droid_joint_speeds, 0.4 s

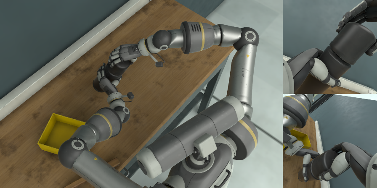R joints 159 59 -120 113 108 -29 -12, 658 -139 293, 41 17 -89, 46 81 37, 65, tips 12 -1 105, 18 76 105, 3 78 105, -11 74 102, -23 73 92. L joints 127 12 -123 104 -20 -69 -168, 708 -137 205, 49 -86 -15, -81 -38 -44, 67, tips 11 0 105, 18 -82 106, 3 -76 106, -11 -78 103, -24 -81 89. Torso joints 165. Camera 120 377 1288, 33 -40 -85, -75 -66 2

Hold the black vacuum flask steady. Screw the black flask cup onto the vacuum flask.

[-0.12, 0.03, 0.23, 0.31, -1.57, -0.36, 2.28, 0.37, 0.000, 0.000, 0.000, 0.000, 0.000, 0.000, 0.000, 0.000, 0.000, 0.000, 0.000, 0.000, 0.000, 0.000, 0.000, -0.06, -0.07, 0.06, -0.01, 0.09, -0.28, -0.05, 0.35, 0.000, 0.000, 0.000, 0.000, 0.000, 0.000, 0.000, 0.000, 0.000, 0.000, 0.000, 0.000, 0.000, 0.000, 0.000, -0.003]
